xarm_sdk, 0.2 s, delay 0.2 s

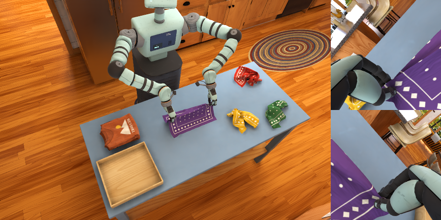R 557 -149 940, 0 0 -100, 100 4 0, 0, tips 13 30 105, 17 42 105, 5 42 105. L 548 138 942, 0 -1 -100, -100 -4 0, 0, tips 14 -34 103, 17 -46 104, 4 -47 104. Base. Camera 1184 -519 2098, -50 26 -82, 42 91 3
right.set_servo_cartesian([557.0, -149.2, 939.9, -179.9, -0.2, 92.0])
right.set_gripper_position(0)
right.move_thumb(12.7, 30.3, 104.5)
right.move_index(17.0, 41.5, 105.3)
right.move_middle(4.7, 41.6, 105.4)
left.set_servo_cartesian([548.4, 137.9, 941.5, -180.0, -0.3, -88.0])
left.set_gripper_position(0)
left.move_thumb(13.8, -33.9, 103.0)
left.move_index(17.5, -46.2, 104.4)
left.move_middle(3.8, -46.6, 103.8)
base.move(0.0, 0.0, 0.0)

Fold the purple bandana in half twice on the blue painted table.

right.set_servo_cartesian([562.4, -148.4, 973.4, -179.8, -0.2, 91.5])
right.move_thumb(14.9, 51.4, 96.1)
right.move_index(16.2, 26.3, 98.3)
right.move_middle(4.3, 34.2, 101.6)
left.set_servo_cartesian([556.1, 140.1, 974.2, -180.0, -0.4, -88.7])
left.move_thumb(14.6, -49.3, 96.3)
left.move_index(17.0, -36.0, 100.1)
left.move_middle(3.9, -43.3, 102.4)
base.move(0.0, -0.1, 0.0)
